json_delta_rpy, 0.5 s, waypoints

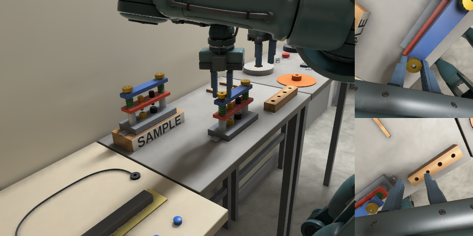R 386 -190 151, 0 0 -100, -39 -92 0, 39. L 378 70 133, 0 0 -100, -91 -41 0, 26. Base. Camera -59 717 456, 61 -65 -45, -75 -66 -7

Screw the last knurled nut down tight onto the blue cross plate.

{"right": {"position": {"x": 0.1, "y": 0.0, "z": -0.1}}, "left": {"position": {"x": -0.1, "y": 0.2, "z": -0.6}, "rotation": {"roll": 0.1, "pitch": 0.0, "yaw": 37.3}, "grip": 0.33}}
